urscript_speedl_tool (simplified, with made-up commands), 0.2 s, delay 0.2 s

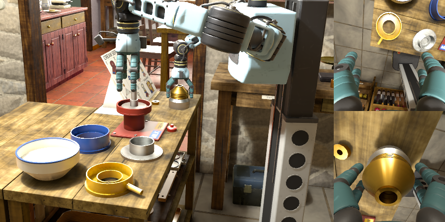R 73 570 1888, 0 100 0, 100 0 4, 93, tips 19 -55 131, 19 54 131, -19 55 131, -19 -54 131. L -99 302 1125, 0 100 0, 0 0 100, 112, tips 19 66 131, 19 -66 131, -19 -66 131, -19 66 131. Base. Camera 631, 1 33 94, 100 -2 0

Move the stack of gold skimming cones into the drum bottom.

right: speedl(in_tool([0.000, 0.002, 0.003, 0.00, 0.00, 0.00]), a=5)
right: rq_move(44)
right: set_thumb([0.000, 0.000, 0.000])
right: set_index([0.000, 0.000, 0.000])
right: set_middle([0.000, 0.000, 0.000])
right: set_ring([0.000, 0.000, 0.000])
left: speedl(in_tool([0.000, 0.000, 0.000, 0.00, 0.00, 0.00]), a=5)
left: rq_move(0)
left: set_thumb([0.000, 0.000, 0.000])
left: set_index([0.000, 0.000, 0.000])
left: set_middle([0.000, 0.000, 0.000])
left: set_ring([0.000, 0.000, 0.000])
set_base([0.000, 0.000, 0.00])
